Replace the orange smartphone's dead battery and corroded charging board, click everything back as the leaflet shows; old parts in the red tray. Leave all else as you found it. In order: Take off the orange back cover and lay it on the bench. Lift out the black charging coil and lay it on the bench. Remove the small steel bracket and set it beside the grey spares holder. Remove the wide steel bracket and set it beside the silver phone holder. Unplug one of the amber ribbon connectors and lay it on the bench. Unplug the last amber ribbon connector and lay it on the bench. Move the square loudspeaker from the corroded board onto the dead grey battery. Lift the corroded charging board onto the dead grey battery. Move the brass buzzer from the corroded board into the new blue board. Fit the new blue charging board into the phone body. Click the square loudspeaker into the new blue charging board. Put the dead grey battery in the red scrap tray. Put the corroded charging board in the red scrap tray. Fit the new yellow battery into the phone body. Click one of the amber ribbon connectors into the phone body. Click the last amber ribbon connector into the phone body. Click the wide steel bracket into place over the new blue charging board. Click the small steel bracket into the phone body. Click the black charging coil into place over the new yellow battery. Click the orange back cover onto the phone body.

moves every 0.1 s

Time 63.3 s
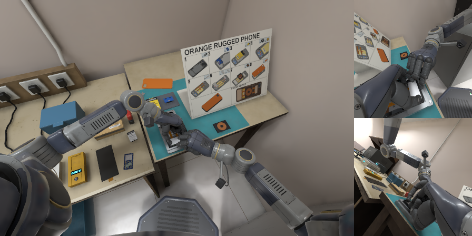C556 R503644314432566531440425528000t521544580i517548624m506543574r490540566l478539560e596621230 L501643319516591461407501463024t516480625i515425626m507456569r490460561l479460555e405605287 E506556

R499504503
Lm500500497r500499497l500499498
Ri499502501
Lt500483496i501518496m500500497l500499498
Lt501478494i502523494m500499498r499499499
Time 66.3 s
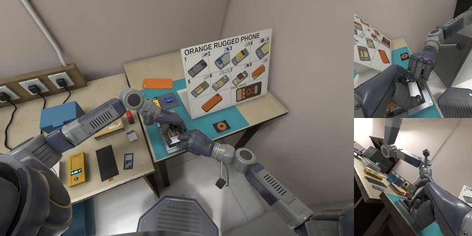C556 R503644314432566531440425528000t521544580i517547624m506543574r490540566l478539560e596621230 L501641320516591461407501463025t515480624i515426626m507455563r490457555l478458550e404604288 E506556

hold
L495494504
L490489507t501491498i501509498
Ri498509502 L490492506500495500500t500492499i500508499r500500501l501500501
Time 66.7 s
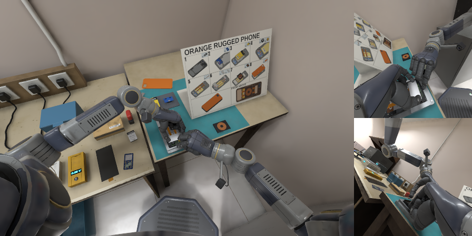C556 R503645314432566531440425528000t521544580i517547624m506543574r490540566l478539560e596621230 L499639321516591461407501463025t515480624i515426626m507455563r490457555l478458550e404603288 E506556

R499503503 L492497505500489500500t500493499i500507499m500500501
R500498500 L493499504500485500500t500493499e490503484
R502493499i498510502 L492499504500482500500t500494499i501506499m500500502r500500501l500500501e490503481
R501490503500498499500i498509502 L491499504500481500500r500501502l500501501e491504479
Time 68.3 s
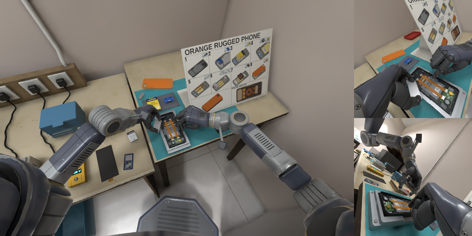C556 R503641335435574516428433518000t521544580i517548625m506543574r490540566l478539560e596617260 L480638334543590496488501401025t515481624i515426625m507456567r490458559l478459553e403616256 E506556

L489500506500481501500
L489500506500481501500e515512494
L491500505500482500500
L493501503500482500500
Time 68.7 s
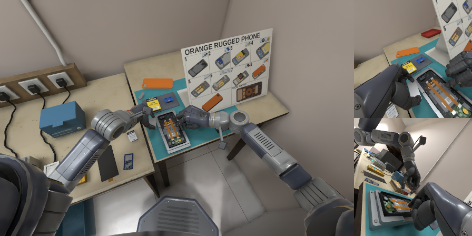C556 R503641335435575515428433518000t521544580i517548625m506543574r490540566l478539560e596617261 L476638337542590508517501401025t515481624i515426625m507456567r490458559l478459553e410621252 E506556

L495502502500482501500
L493508504500486501500
L490515506500492500500
L491518505
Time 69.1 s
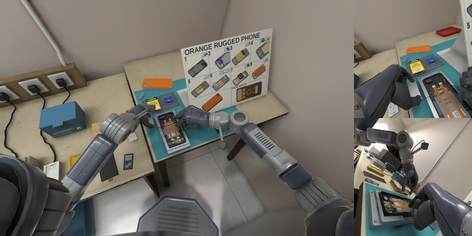C556 R503641335435574515428433518000t521544580i517548625m506543574r490540566l478539560e596617261 L472641340539591516537500407025t515481624i515426625m507456567r490458559l478459553e416625249 E506556

L496516502500499500500
L499511500
L500506499
L500503499
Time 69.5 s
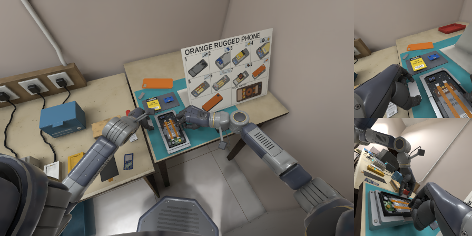C556 R503641335435575515428433518000t521544580i517548625m506543574r490540566l478539560e596617261 L471647341539591516538500407025t515481624i515426625m507456567r490458559l478459553e415624247 E506556

hold
hold
Lm500500501r500500501l501500501
L500499499t500498500i501502500m500500503r500500502
L500497499t500501500i500499500m500500506l500500502
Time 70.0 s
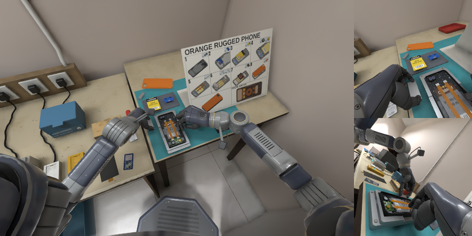C556 R503641335435575515428433518000t521544580i517548625m506543574r490540566l478539560e596617261 L471647341539591516538500407025t515481624i515426625m507456567r490458560l479459554e415624248 E506556

L501496499t500503500i500497500m500500506r500503504l501502504
L501494499m499500505r500502504
L500493499r500501505l501502503
Lm500500501r500500502l500500502
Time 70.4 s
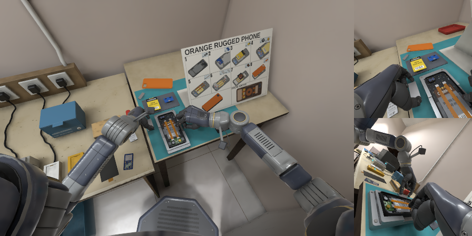C556 R503641335435575515428433518000t521544580i517548625m506543574r490540566l478539560e596617261 L471645341539591516538500407029t515483624i515423625m506457574r490460565l479462558e415625248 E506556

L500498499r500499502
hold
hold
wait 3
L500499498
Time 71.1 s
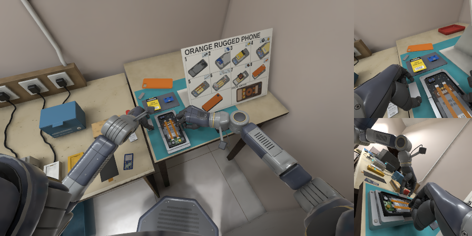C556 R503641335435575515428433518000t521544580i517548625m506543574r490540566l478539560e596617261 L471644341539591516538500407029t515484624i515423625m506457574r490459566l479461559e416625248 E506556

hold
hold
hold
Le491495505
Le477486514
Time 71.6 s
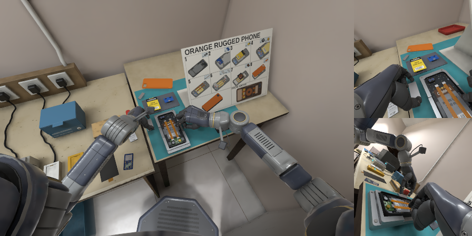C556 R503641335435574516428433518000t521544580i517548625m506543574r490540566l478539560e596617261 L471644340539591516538500407029t515484624i515423625m506457574r490459566l479461559e414624249 E506556

Le469479521
Le469475524
Le471473525
Le473471526
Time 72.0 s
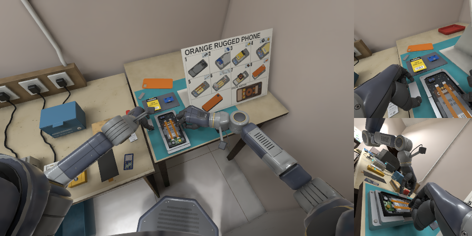C556 R503641335435575516428433518000t521544580i517548625m506543574r490540566l478539560e596617260 L472644340539591516538500407029t515484624i515423625m506457574r490459566l479461559e401613259 E506556

Le476469527
Le480467528
Le483466528
Le487465529
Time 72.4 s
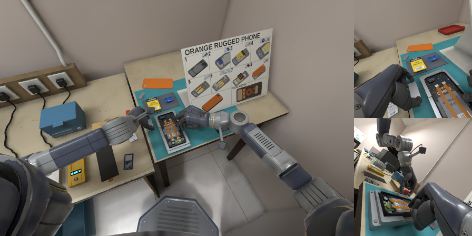C556 R503641335435575516428433518000t521544580i517548625m506543574r490540566l478539560e596617260 L472644340539591516538501407029t515484624i515423625m506457574r490459566l479461559e392599271 E506556

Le490464529
Le494463529
Le497463528
Le500471522
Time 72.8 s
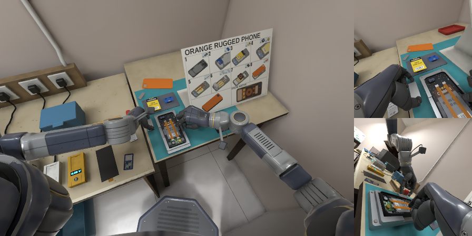C556 R503641335435575516428433518000t521544580i517548625m506543574r490540566l478539560e596617260 L472644340539591516538501407029t515484624i515423625m506457574r490459566l479461559e388583283 E506556

hold
hold
L500498499t500501500i500499500
L502493499t500509500i500491500
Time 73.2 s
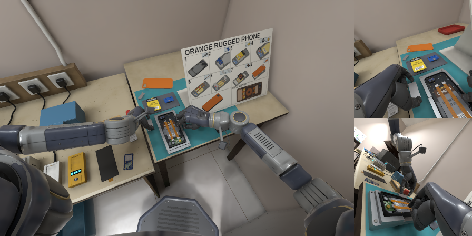C556 R503641335435575515428433518000t521544580i517548625m506543574r490540566l478539560e596617260 L472644340539591516538500407029t515484624i515423625m506457574r490459566l479461559e389580285 E506556

L506488498t500518500i500483500
L517487494t500518500i500482500e510500515
L529490491e519508524
L538495489e528518528
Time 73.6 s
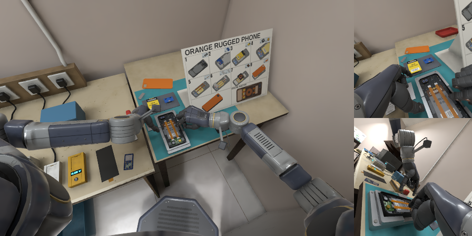C556 R503641335435575516428433518000t521544580i517548625m506543574r490540566l478539560e596617260 L479640338539591516537500407057t515502624i515404626m506457574r490459566l479461559e393581291 E506556

L541498489t500502500e534521529
L537500490e534518525
L530501491e529515518
L520502493e520510511
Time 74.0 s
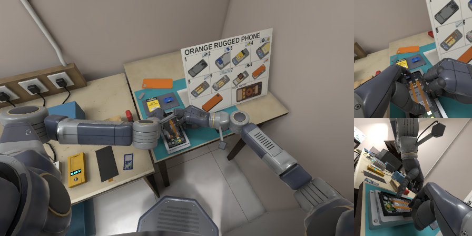C556 R503641335435575515428433518000t521544580i517548625m506543574r490540566l478539560e596617260 L494639334539591516538500407059t515504624i515403625m506457574r490459566l479461559e407589302 E506556

L512504495
hold
L501500499500501500500
hold
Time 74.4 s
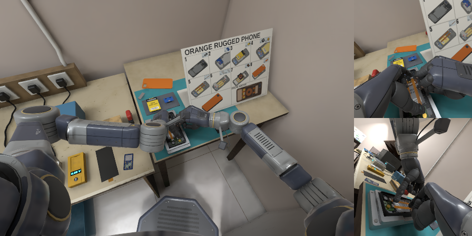C556 R503641335435575515428433518000t521544580i517548625m506543574r490540566l478539560e596617260 L498640333539591516537500407059t515504624i515403625m506457574r490459566l479461559e410590303 E506556

hold
R500505499 L501504499
R500509499 L502508500
R500509499 L502507500
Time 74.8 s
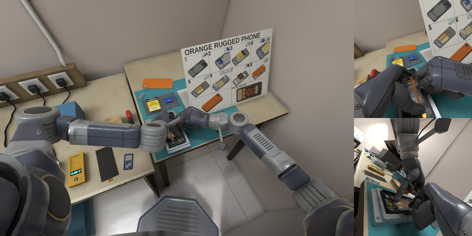C556 R503643335435575516428433518000t521544580i517548625m506543574r490540566l478539560e595618260 L498642333539591516537500407059t515504624i515403625m506457574r490459566l479461559e410591303 E506556

R500506499 L501504499
R500505499 L500503499
R500504499 L500502499
R500505499
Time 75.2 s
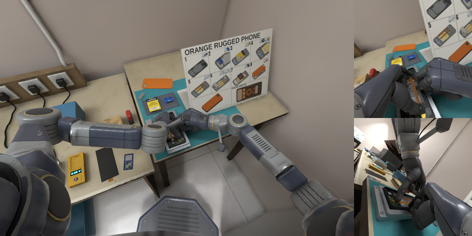C556 R503646335435574516428433517000t521544580i517549625m506543574r490540566l478539560e594619259 L498644334539591516537500407059t515504624i515403625m506457574r490459566l479461559e411592303 E506556

R500506499e500500501
Ri500498499
Ri500496499 L499501500
hold
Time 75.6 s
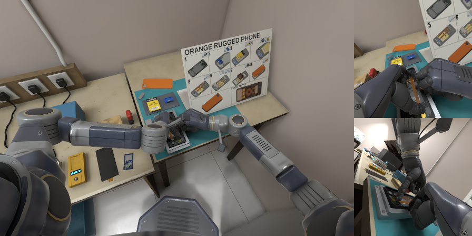C556 R503646335435574516428433517000t521544580i517551626m506543574r490540566l478539560e594618260 L498644334539591516537500407059t515504624i515402625m506457574r490459566l479461559e410592303 E506556

Ri500498499 Li500501500
Ri500496499 Lt499499500
hold
Ri501491497
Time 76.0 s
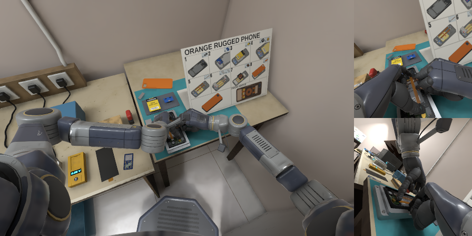C556 R503646335435574516428433517000t521544580i517551626m506543574r490540566l478539560e594618260 L498644334539591516537500407059t516504624i515403625m506457574r490459566l479461559e410592303 E506556

Ri501495498 Lt498499500
Ri501494498
Ri501494498 Lt499495500i500506500
Ri502490497
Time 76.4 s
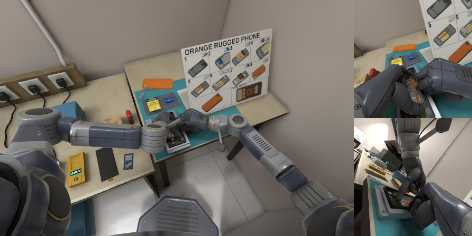C556 R503646335434574516428433517000t521544580i517551625m506543574r490540566l478539560e594618260 L498644334539591516537500407058t515503624i515403625m506457574r490459566l479461559e410592303 E506556

Ri501493498 Lt500495500
Ri501492497 L500501499t500498501i500503501
Lt500494501i500507501m500500499r500500498l500500499
Ri501492497 Lt500489501i500512501m500500497r500500497l500500497
Ll501500497
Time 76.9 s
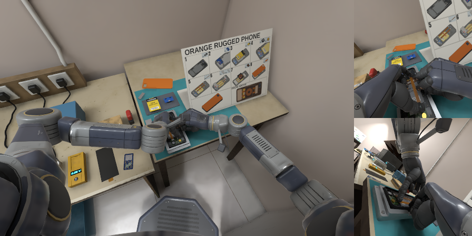C556 R503646335434574516428433517000t521544580i517550625m506543574r490540566l478539560e594618260 L498644334539591516537500407054t516500625i515405625m506457573r491459565l479461558e410592303 E506556

Lm500500497r500500497
Lm500500497r499500497l501499497
Ri501491497 Lm500500497
Lm500500497r500500497
Ri502490496 Lt499482500i500520501m500500497r500499497l500500498
L500499499t500472499i501530499m500500497
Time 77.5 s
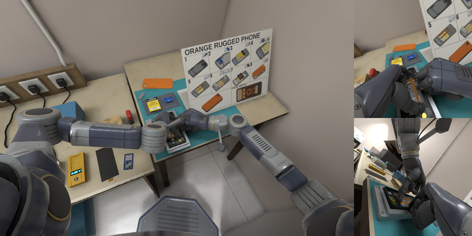C556 R503646335434574516428433517000t521544580i517548625m506543574r490540566l478539560e594618260 L498644334539591516537500407054t516500625i515405625m507456568r490459560l479460554e410592303 E506556

Ri501492497 Lt500471499i501531499m500500497r500499497l500499498
Ri501494498 L500498499m500500497
L500497499m500499498r500499498l500499499
Ri501493497 L500496499m500499498l500499499
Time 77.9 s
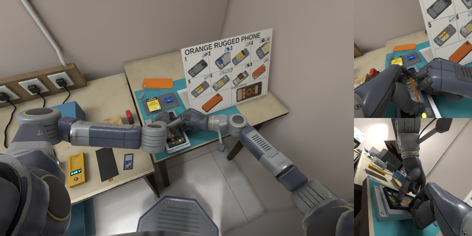C556 R503646335434574516428433517000t521544580i517548625m506543574r490540566l478539560e594618260 L498644334539591516537500407054t516500625i515405625m507456564r490458557l479459552e411592303 E506556

Ri501492497 L500496499
L500497499
Ri502491497 L500498500
Lt501470499r499499499
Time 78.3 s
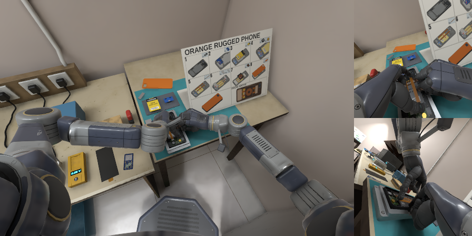C556 R503646335434574516428433517000t521544580i517549625m506543574r490540566l478539560e594618260 L498642334539591516537500407055t516500625i515406625m507455563r490458557l478459551e410592303 E506556

Ri502491496
hold
Ri501491496
R500502499i501490496 Lt500475500i501525500
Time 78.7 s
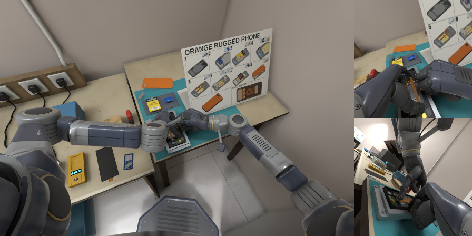C556 R503646335435574516428433518000t521544580i518549625m506543574r490540566l478539560e594618260 L498642334539591516537500407055t516500625i515406625m507455563r490457556l478458551e410592303 E506556

R502495500i501488495 Lt500479500i501522501
R504489498i501490496 L500499499t500482500i501519501
R508485494500501500500i501492497 L500497499t500484501i501517501
R514485485500502500500i501496499e513496483 L500496499t500486501i501516501
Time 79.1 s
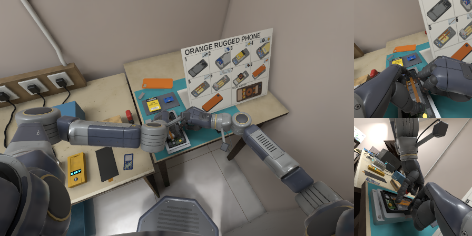C556 R505641333435574516428433518000t521544580i519540621m506543574r490540566l478539560e596617258 L498642333539591516537500407055t516501625i515406625m507455563r490457556l478458551e410592303 E506556

R520489474500502500500i500501501e514498469 L500495499i500515501
R524492467500503500500i499503501e513499458 L504493501t500487501i500513501
R526492463500503500500i499503501e512497452 L511490505t500488501
R525493464500503500500i499505502e510494454 L520492513e520497515
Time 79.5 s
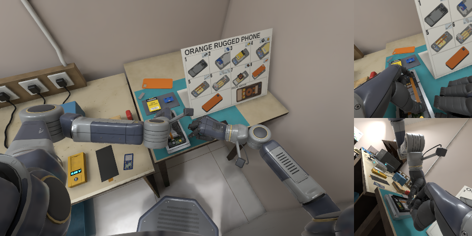C556 R516637319436574520429433522000t521544580i518544623m506543574r490540566l478539560e602616241 L501638336539591516537500407055t516501625i515406625m507455563r490457556l478458551e412591305 E506556

R523495469500502500500e508492461 L530497520i500512501e529499518
R517496476500501500500i500502501e506492471 L530506520e530503514
R511497484499501500500i500501500 L522517514e522507507
R506498490 L512520508t500489501
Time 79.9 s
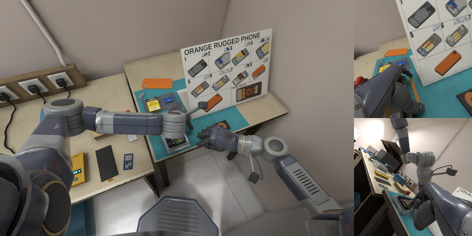C556 R522635310437574522430433524000t521544580i518547624m506543574r490540566l478539560e604613226 L512643343539591515537500407055t516501625i515406625m507455563r490457556l478458551e424592311 E506556

L504516502
Ri499500500 L500511499
Ri499501500 L499507499
L499503500
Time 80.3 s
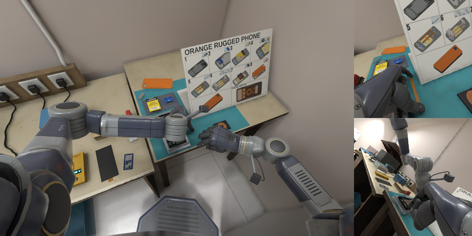C556 R523635310437574521430433524000t521544580i517547624m506543574r490540566l478539560e605613225 L513647344539591516537500407055t516501625i515406626m507455563r490457556l478458551e425594310 E506556

Ri500499500
Ri500500501
hold
hold
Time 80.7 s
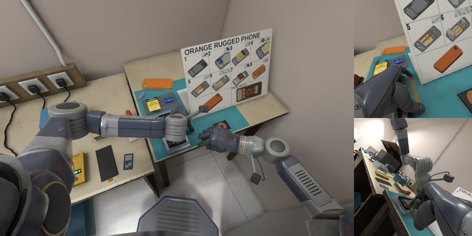C556 R523635310437574521430433524000t521544580i517547624m506543574r490540566l478539560e605613226 L513647344539591516537500407055t516501625i515406626m507455563r490457556l478458551e425595310 E506556

Lt500490501i501509501m500500501r500500501
L499498499t499497501i500502501m500501505r501502503l501502502
L499497499t499505500i500495500m500499507r500501505l501502505
L499496499t500508499i500492499m500501510r500501505l501502508
L500494499t500508499i500492499r500501504l500501506
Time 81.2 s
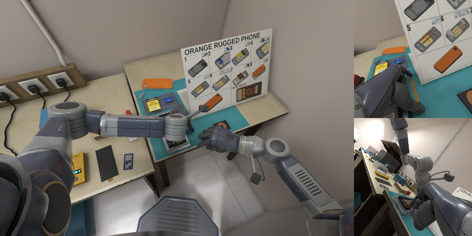C556 R523635310437574521430433524000t521544580i518547624m506543574r490540566l478539560e605613226 L513646344539591516537500407061t515505625i515402626m507456570r490459561l479461556e425594310 E506556

L500493499r500500502
L500495499r500500502l500500502
Lr500500502
Lr500500502
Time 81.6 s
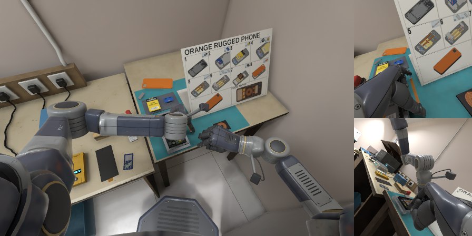C556 R523635310437574521430433524000t521544580i518547624m506543574r490540566l478539560e605613226 L513644344539591516537500407067t515509624i515398625m507457574r490459564l479461560e425594310 E506556

Lr500500502
L499498499t500495500i500505500r500501502
L496492498t500495501i500505501r500501501l500500499e497494502
R499500500 L491486495t500485503i500514503m500500498r500500498l500500498e492491501
R495501504 L478487486t500496501i500504501m499500500r500500499l500500499e479493494
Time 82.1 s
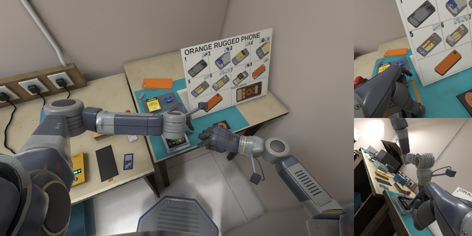C556 R523636310437574521430433524000t521544580i518547624m506543574r490540566l478539560e605613226 L511641343539591516537500407057t515503625i515404626m507457574r490460566l478461559e423592310 E506556

R489502510501499500500 L466491479t500489501i500512501m500500498r500500498l500500499e467496485
R480504518501498500500 L461496476t501483500i501518500m500500497r500500497l501499497e463496480
R473506525500497500500 L464500478t500506498i500493498m500500501r500500501l501500501e465495479
R468507530500497500500 L474503484e475496483
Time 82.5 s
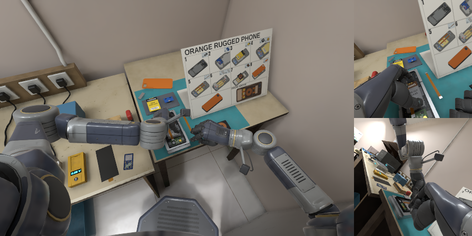C556 R515637318436574519429433521000t521544580i518547624m506543574r490540566l478539560e602616237 L496639334539591516537501407036t516489626i516419627m506457571r490460563l479461557e408590303 E506556

R467507532500497500500 L485504490r500500502l500500502e485498489
R471506529500497500500 L493503495r500500501l500500501e494498495
R476505524501498500500 Lr500500501
R483503517501499500500 L500499499
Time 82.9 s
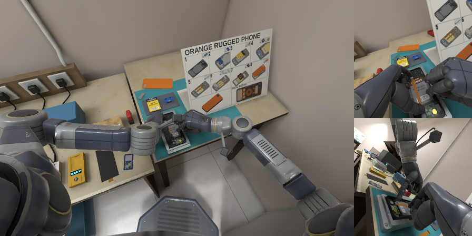C556 R503640329435574516428433519000t521544580i518547624m506543574r490540566l478539560e596618256 L492641331539591516537500407058t515503624i515403625m506457574r490460565l479461559e404589299 E506556

R489502510
R495500504
hold
hold
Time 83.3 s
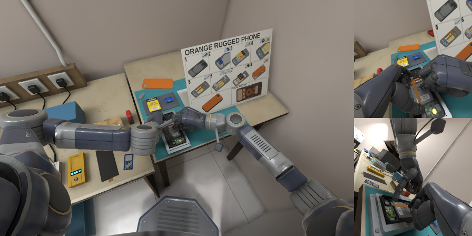C556 R499641333435574516428433518000t521544580i518547624m506543574r490540566l478539560e594618259 L492641331539591516537500407059t515504624i515403625m506457574r490460566l479461560e404589299 E506556

hold
R500505499 L501504500
R500510499500499500500 L502508501
R500509499e498501502 L502507500
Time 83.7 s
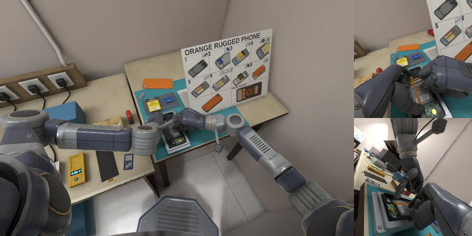C556 R499644333435574515428433517000t521544580i518547624m506543574r490540566l478539560e593619259 L492642332539591516537500407059t515504624i515403625m506457574r490460566l479461560e405590299 E506556

R501506500e500500502 L501504499
R501505500 L500503499
R500504499 L500502499
R499505499 L500501499
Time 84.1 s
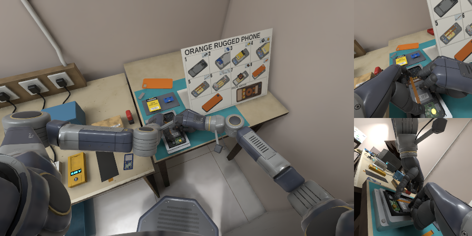C556 R499645333435574515428433517000t521545580i517547624m506543574r490540566l478539560e593619259 L493644332539591516537500407059t515504624i515403625m506457574r490460566l479461560e405591299 E506556

R499507499
Rt500499501i500501500
hold
Rt500498501i500501500 Lt499501500
Ri499502501
Rt500497502 Lt499495500i500506500
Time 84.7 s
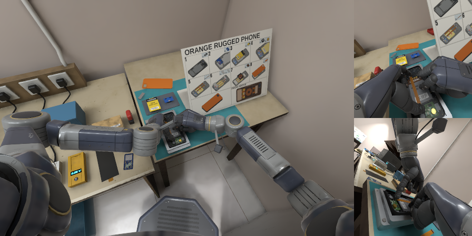C556 R499645334435574515428433517000t521545580i517548625m506543574r490540566l478539560e592619260 L493644332539591516537500407059t516503624i515402625m506457574r490460566l479461560e405591299 E506556

Li500507500
Ri499500500 L500502500
Li500504501
Rt500496502i500499500 L500501499t500493501i500509501m500500499r500500498l500500499
Lt500489501i500513501m500500497r500500497l500500497
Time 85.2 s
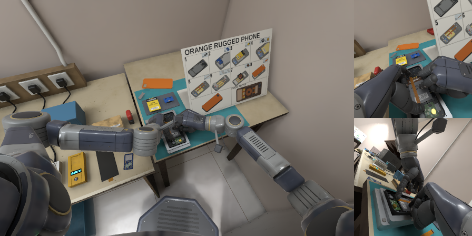C556 R499645334435574515428433517000t521545580i517549625m506543574r490540566l478539560e593619260 L493644332539591516537500407055t515501624i515405625m506457574r490460566l479461560e405591299 E506556

Li500513501l501500497
Lm500500497r500500497
Rt500496503 Lm500500497r500500497l501499497
Rt500495503i500498499 Lm500500497
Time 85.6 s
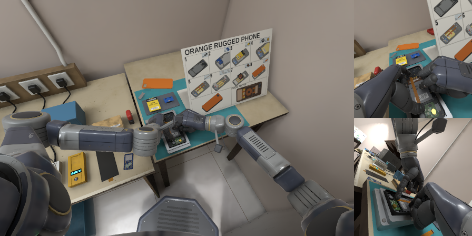C556 R499645334435574515428433517000t521545580i517549625m506543574r490540566l478539560e593619260 L493644332539591516537501407055t516501624i515405625m506457570r490460562l479461556e405591299 E506556

Lm500500497r500500497
Ri500497499 Lm500500497r500500497l500500498
Ri500498499 Lt499486501i500516501m500500497l500500498
L500500499t500477500i501525500m500500497r500499498l500499498
